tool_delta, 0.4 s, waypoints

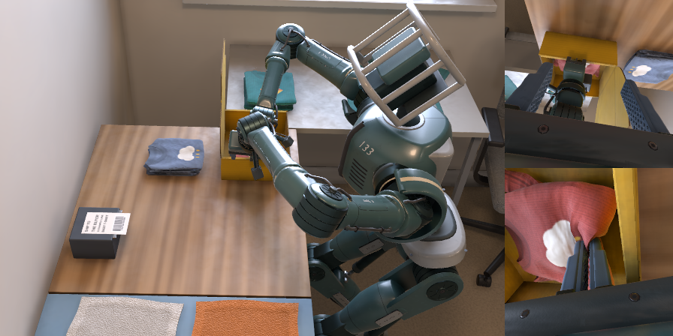R 47 1176 1386, -4 95 30, -1 30 -96, 5. L 27 988 1175, 0 85 53, -100 -4 7, 80. Base. Camera 1220, 2 66 75, 100 -3 0

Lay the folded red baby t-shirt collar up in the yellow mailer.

R501499502499500500517 L500500500500499500500 B499500500
